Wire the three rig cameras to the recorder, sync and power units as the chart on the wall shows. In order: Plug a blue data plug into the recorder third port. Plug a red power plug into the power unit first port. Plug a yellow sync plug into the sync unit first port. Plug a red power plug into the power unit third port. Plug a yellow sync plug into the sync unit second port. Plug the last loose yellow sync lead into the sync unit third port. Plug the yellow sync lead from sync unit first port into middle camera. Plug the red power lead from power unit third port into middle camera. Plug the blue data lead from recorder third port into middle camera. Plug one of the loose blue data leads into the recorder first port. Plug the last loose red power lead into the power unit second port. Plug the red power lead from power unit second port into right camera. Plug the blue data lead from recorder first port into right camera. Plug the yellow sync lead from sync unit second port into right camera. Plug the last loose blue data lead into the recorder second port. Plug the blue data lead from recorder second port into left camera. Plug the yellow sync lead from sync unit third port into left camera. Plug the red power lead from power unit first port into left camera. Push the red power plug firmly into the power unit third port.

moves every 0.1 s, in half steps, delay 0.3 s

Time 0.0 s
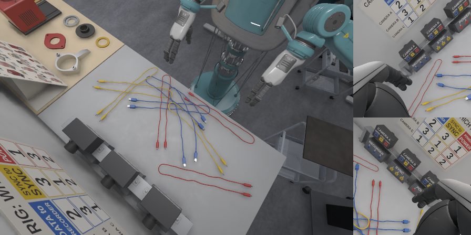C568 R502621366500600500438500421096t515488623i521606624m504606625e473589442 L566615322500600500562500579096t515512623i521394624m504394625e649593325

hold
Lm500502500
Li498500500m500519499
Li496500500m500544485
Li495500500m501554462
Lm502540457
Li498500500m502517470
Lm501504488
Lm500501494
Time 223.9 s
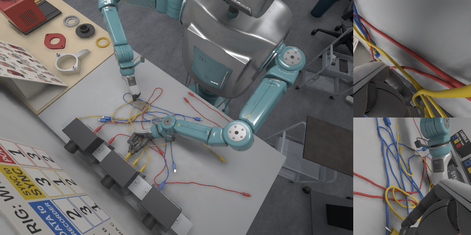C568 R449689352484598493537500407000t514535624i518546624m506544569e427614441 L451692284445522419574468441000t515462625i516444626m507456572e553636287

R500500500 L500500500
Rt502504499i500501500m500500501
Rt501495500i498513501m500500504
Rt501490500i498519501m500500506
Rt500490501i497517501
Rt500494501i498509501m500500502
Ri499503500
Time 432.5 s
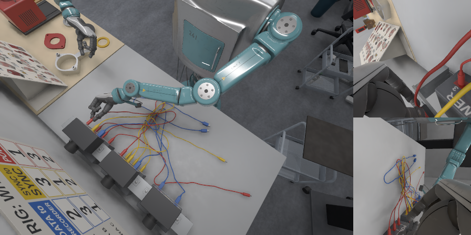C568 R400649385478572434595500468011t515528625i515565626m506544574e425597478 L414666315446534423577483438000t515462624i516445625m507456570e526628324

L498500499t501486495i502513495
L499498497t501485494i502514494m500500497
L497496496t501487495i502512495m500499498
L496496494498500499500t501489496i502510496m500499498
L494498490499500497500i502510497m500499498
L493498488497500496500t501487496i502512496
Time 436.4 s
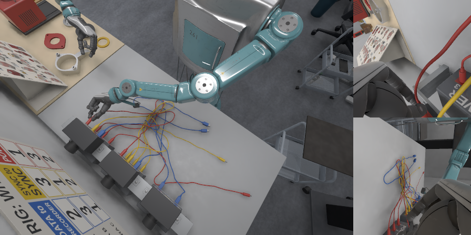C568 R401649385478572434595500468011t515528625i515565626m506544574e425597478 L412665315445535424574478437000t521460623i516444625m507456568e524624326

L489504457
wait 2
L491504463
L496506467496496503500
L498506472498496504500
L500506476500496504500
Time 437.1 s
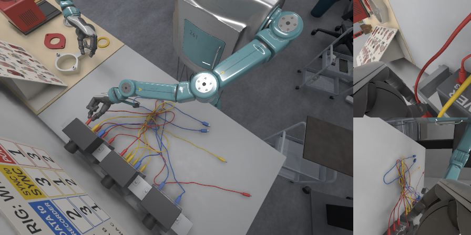C568 R401649385478572434595500468011t515528625i515565626m506544574e425597478 L412665315445535424574477436000t522459623i516443625m507456568e523623326

L500504480500496504500
L502504486501496503500
L503504493501496503500
L504504497503498504500
L504504497501498503500t498494498m500500501
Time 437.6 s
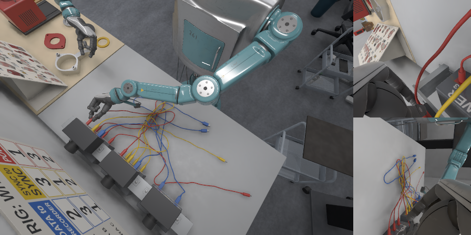C568 R400649385478572434595500468011t515528625i515565626m506544574e425597478 L413665314445534423576480437000t520460624i516444625m507456568e525625325

Lt499494498
L501502498t500494498
hold
hold
L501500498t499494498i501508498
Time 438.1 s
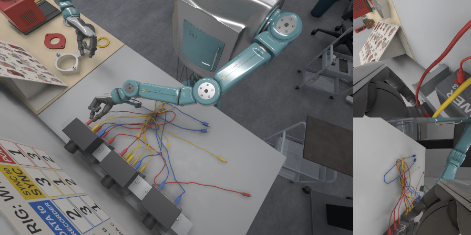C568 R400649385478572434595500468011t515528625i515565626m506544574e425597478 L414666314446534423577482438000t517461624i516444625m507456569e526627324

L499498497t499493498m500500499
L498498495t499492498i502510497
L497498492t499495499i501507498
L497498488498500499500
L498500486
L498500486498500499500m500500499
Li501505498m500500498
Lt499497499i501504499
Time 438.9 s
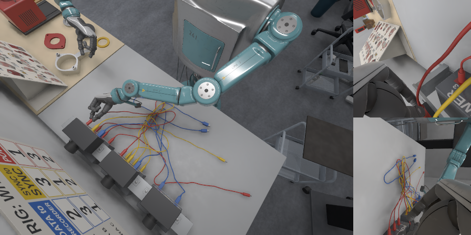C568 R400649385478572434595500468011t515528625i515565626m506544574e425597478 L414665314446534423577482438000t517461624i516444625m507456568e526627324

Li501503499m499500500
Lt499499499i500502499m500500501
L495500487m500500502
Li500503499m500500503
L494500484498500499500t499494498i501506498m500500502
L493500481497500496500
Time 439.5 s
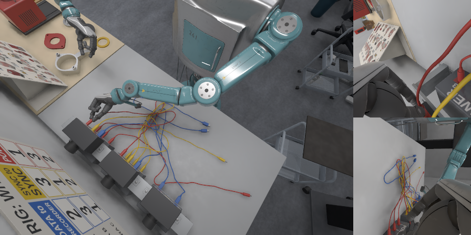C568 R400649385478572434595500468011t515528625i515565626m506544574e425597478 L414665314446534423576481438000t517461624i516444625m506456567e526626324

L494500480
hold
hold
L499502488501498503500
L499502493502496505500
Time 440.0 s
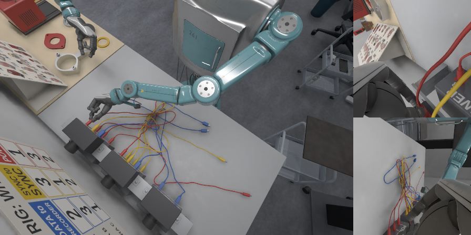C568 R400649385478572434595500468011t515528625i515565626m506544574e425597478 L413665313445534423575480437000t516461624i516445625m507456570e525625324

L501502498504496506500
L502500501504496506500
L502500501t501494499
L502500501501498503500
Lm500500499
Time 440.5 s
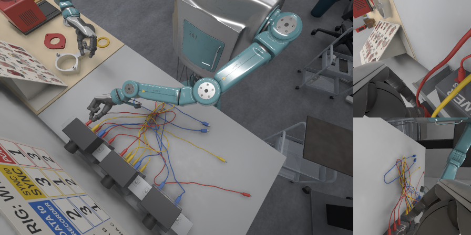C568 R400650385478572434595500468011t515528625i515565626m506544574e425597478 L413665314446534423577483438000t516461624i516444625m507456570e526627324

Lm500500498
Lt500495498i501507498
Lt500499499i500503499m499500500
Lt500507500i500495500m500501503
Lt500512500i499490500m500501504
L498500499t500512501i499490501m500501504
Lt500507500i499493500m500500502
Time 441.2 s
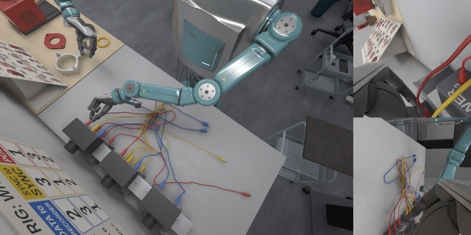C568 R400650385478572434595500468011t515528625i515565626m506544574e425597478 L414665314446533423578486439000t515460624i516444625m506456568e527628324

Lm500499502
Li500499500
hold
hold
Li500501500
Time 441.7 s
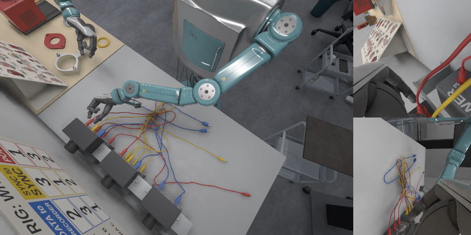C568 R400650385478572434595500468011t515528625i515565626m506544574e425597478 L413665314446533423578485439012t515472624i515434625m506457573e527628325

hold
L503498504
L510486511
L523472522
L541456530e527488457
L558446532503502499500
L574442526505504498500
L586446519506506496500
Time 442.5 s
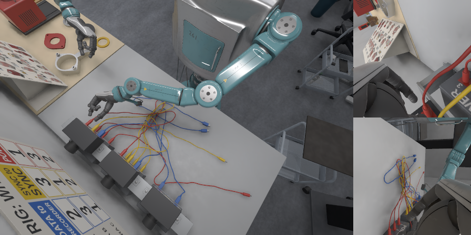C568 R400650385478572434595500468011t515528625i515565626m506544574e425597478 L416662316446533423578486439012t515473624i515434625m506456574e529628322

L595456510506506496500
L602470500509506495500
L604482492509508495500
L605490483509508495500
L606496477509508495500e601482455
